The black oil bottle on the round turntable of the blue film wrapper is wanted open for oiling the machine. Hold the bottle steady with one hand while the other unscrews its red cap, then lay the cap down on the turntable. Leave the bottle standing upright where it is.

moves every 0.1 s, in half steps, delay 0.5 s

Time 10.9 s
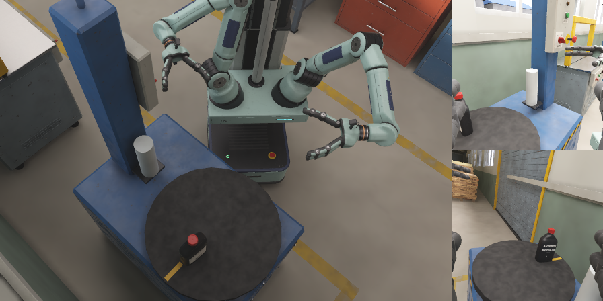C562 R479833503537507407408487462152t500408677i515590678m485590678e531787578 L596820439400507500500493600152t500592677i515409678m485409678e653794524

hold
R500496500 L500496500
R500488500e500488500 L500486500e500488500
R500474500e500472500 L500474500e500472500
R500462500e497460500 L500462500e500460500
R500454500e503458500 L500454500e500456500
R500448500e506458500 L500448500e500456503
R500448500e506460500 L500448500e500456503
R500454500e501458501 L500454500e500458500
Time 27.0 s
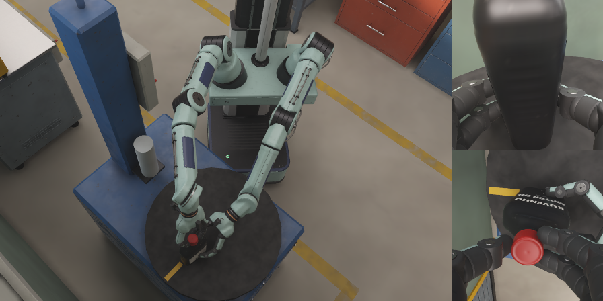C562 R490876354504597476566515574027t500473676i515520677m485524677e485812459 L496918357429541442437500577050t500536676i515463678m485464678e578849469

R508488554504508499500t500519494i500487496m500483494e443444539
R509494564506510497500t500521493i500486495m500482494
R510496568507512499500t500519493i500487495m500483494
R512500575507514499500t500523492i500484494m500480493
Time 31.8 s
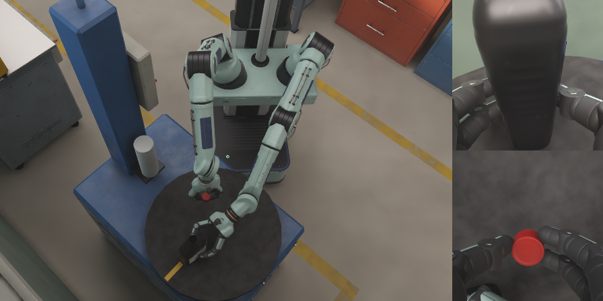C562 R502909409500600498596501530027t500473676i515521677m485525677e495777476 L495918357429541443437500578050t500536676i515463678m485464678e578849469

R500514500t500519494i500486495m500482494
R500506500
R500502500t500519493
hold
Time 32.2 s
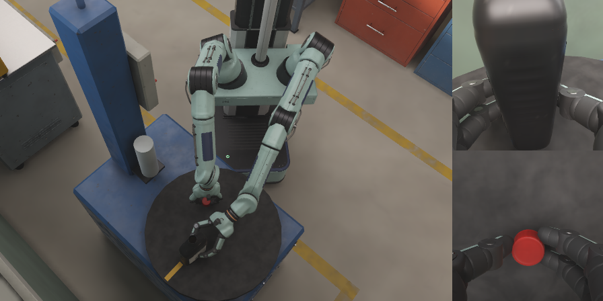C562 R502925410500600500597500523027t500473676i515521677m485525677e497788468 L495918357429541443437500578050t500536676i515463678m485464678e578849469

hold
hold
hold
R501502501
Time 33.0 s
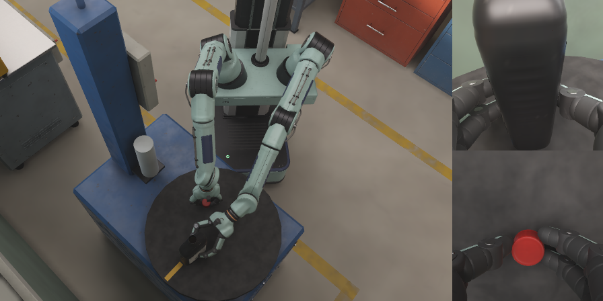C562 R502928410500600500597500523028t500473676i515521677m485525677e497790467 L495918357429541443437500578050t500536676i515463678m485464678e578849469

R500502500500502500500t500499500i500501500m500501500 Lt500501500i500499500m500499500
R500502500500502500500
R500502500500504500500t500499500i500501500m500501500 Li500499500m500499500
R501500501i500501500m500501500 Lt500499500i500499500m500499500
R501500501500504500500t500497500i500503500m500503500 Lt500502500i500497500m500497500
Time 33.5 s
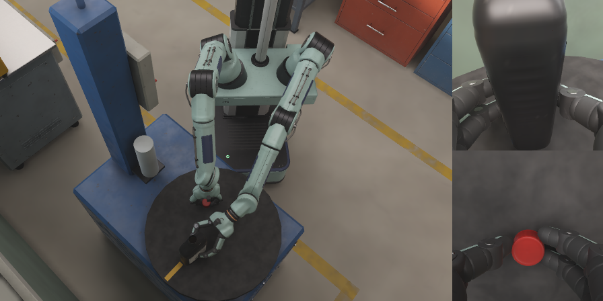C562 R502928410500600500597501523028t500473676i515521677m485525677e497790467 L495918357429541443437500578050t500536676i515463678m485464678e578849469

R500498500t500493500i500510500m500507500 Lt500507500i500493500m500493500
R500488500t500488500i500517500m500512500 Lt500511500i500491500m500491500
R500470500497500500500t500488500i500517500m500513500 L503502503t500512500i500490500m500490500
R500440503492500500500t500489500i500514500m500512500 L510500510t500511500i500490500m500490500
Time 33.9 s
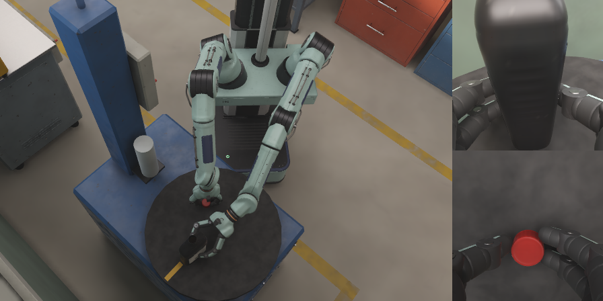C562 R502928410499600500598501521031t500471676i515522678m485527678e497790467 L495918357429541443437500578054t500539677i515461678m485462678e578849469

R498416507487500501500t500490500i500511500m500511500 L521496519t500510500i500489500m500489500
R498418510486500500500t500490500i500510500m500511500 L531490532t500510500i500489500m500489500
R500434508489500500500t500491500i500509500m500509500 L538488539i500493500
R497444508489500500500t500495500 L542488540
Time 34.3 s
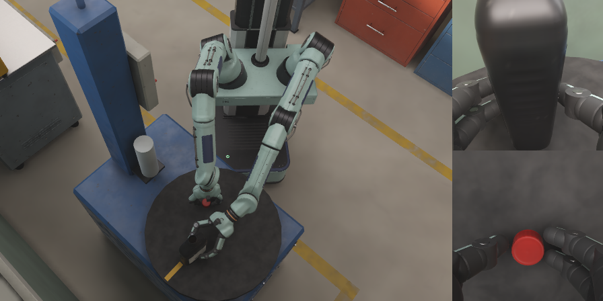C562 R502927410499600500598501519051t500462677i515534678m485535678e497788468 L495918357429541443437500578070t500547677i515454678m485455678e578849469

R497438511487500501500 L546482545e531422498
R495426518484500501500 L552472550
R498418521482500501500 L556462555
R495414527479500501500 L557452559
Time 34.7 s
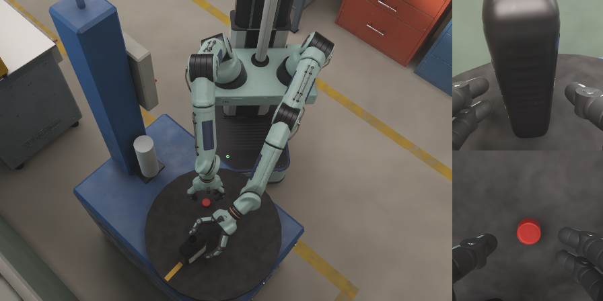C562 R502913411499600491598502519074t500451677i515547678m485547678e496777476 L499917361429541442437500577092t500558677i515443679m485444679e580839468

R494420528479500501500e499442585 L550450552
R494442523483500500500e499460565 L536460534
R497468514492500500500 L521476519
R499488504
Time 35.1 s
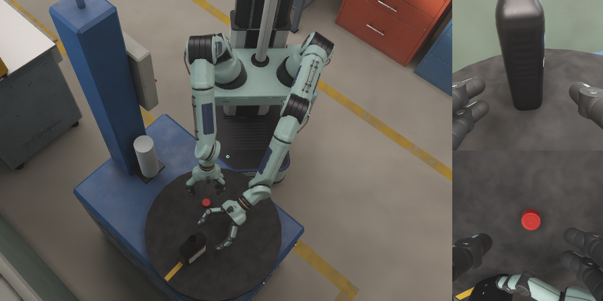C562 R501899414499598481598505519084t500446677i515552678m485553678e495766487 L509913370430541442436500577099t500562677i515440679m485440678e586822467

hold
hold
hold
L499498501
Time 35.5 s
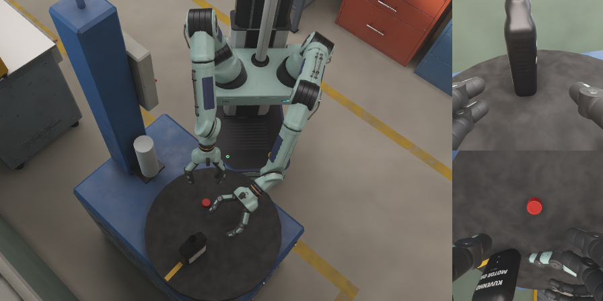C562 R500883419498594467598508518084t500446677i515552678m485553678e494754504 L520903380430541442436500577099t500562677i515440679m485440678e592805470

hold
hold
hold
hold
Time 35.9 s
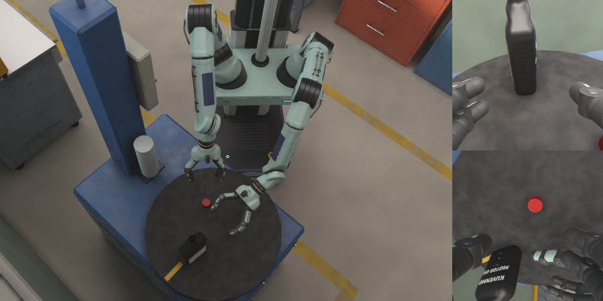C562 R500881419498594466598508518084t500446677i515552678m485553678e494753506 L521902381429541442437500577099t500562677i515440679m485440678e593804471

hold
hold
hold
hold
